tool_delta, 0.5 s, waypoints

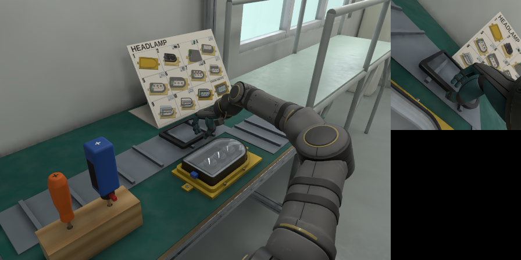R 23 479 788, -14 99 8, -72 -15 68, 21, tips 13 22 104, 18 56 106, 4 56 105. Base. Camera 507, 0 51 86, 100 -1 0

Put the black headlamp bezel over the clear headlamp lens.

R499500504499500501493t500504500i500494499m500496500
